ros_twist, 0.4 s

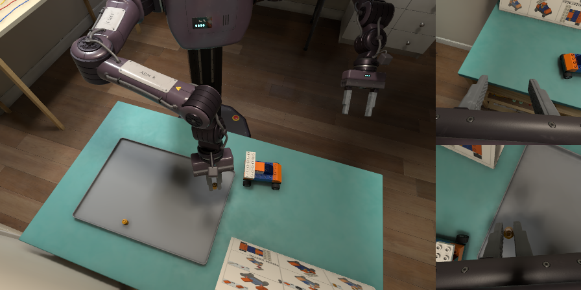R 616 -86 118, 34 0 -94, -1 -100 0, 14. L 493 394 201, 73 -24 -64, -31 -95 1, 60. Base. Camera 883 -130 807, -50 10 -86, 20 98 0

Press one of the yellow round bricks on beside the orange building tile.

right_twist: {linear: {x: -0.031, y: 0.218, z: 0.022}, angular: {x: 0.00, y: 0.00, z: -0.41}}
right_gripper: {position: 0.007}
left_twist: {linear: {x: 0.000, y: 0.000, z: 0.000}, angular: {x: 0.00, y: 0.00, z: 0.00}}
left_gripper: {position: 0.060}
cmd_vel: {linear: {x: 0.000, y: 0.000}, angular: {z: 0.000}}
